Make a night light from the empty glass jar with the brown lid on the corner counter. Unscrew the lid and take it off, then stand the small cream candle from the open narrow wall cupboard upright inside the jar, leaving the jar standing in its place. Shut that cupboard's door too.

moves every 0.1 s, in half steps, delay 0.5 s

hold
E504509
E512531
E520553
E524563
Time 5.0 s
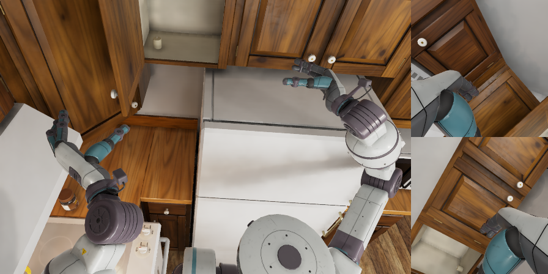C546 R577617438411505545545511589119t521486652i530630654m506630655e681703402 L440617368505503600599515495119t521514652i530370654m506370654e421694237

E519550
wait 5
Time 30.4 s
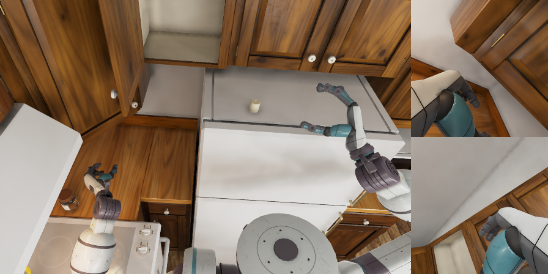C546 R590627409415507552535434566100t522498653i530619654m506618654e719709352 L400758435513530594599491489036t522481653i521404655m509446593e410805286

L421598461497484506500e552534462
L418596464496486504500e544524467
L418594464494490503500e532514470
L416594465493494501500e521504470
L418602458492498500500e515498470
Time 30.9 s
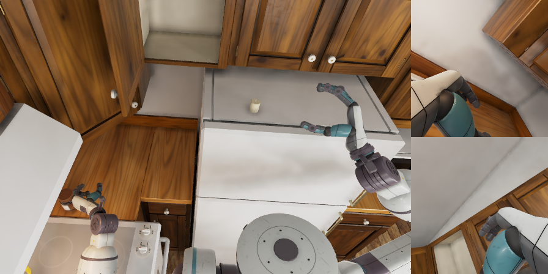C546 R590627409415507552535434566100t522498653i530619654m506618654e719709352 L380782424491533594599496512036t522481653i521404655m509446593e424817274

L425574465496502501500e501486476
L428570471496504501500e489478480
L436562482494504500500e486480486
L452550489496504499500e489484492
L473522496
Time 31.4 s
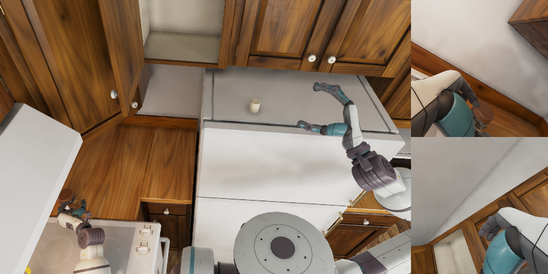C546 R589627410415507552535434567100t522498653i530619654m506618654e719709352 L358808415484538591598499518036t522481653i521404655m509446593e431819266

hold
L503498497499500501500
hold
L499502501
hold
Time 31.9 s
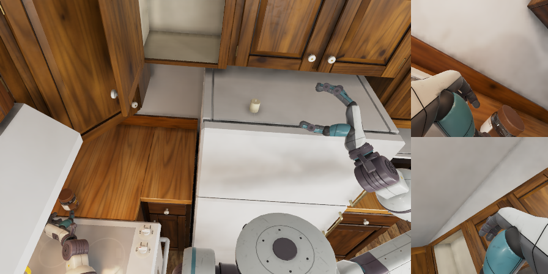C546 R589627409415507552535434566100t522498653i530619654m506618654e719709352 L344821411487541590599499514036t522481653i521404655m509446593e428814262

hold
L500500500
L500500500
hold
hold
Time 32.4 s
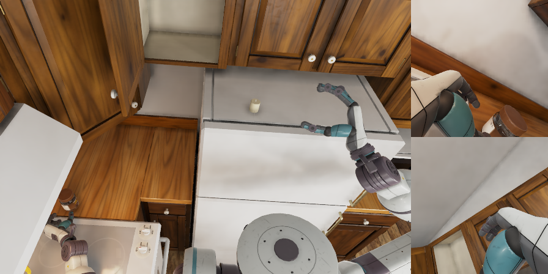C546 R590627409415507552535434566100t522498653i530619654m506618654e719709352 L344821410487541590599500514036t522481653i521404655m509446593e428814262

hold
Li500499500
Lt500505501i501493501m499500508
Lt500516502i503482502m498493530
Lt500524500i505477500m497464553
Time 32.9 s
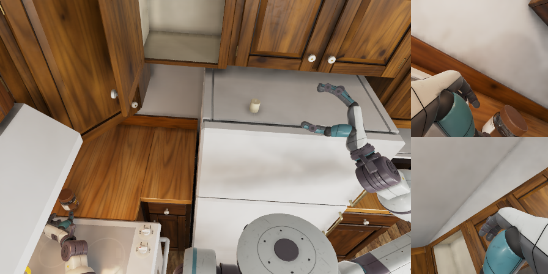C546 R590627409415507552535434566100t522498653i530619654m506618654e719709352 L344821411487541590599500514036t522481653i521404655m509446593e428814263

Lt500525498i507479498m496434550
Lt500518497i506484497m498441528
Li503491498m502464507
Lm502482499
hold
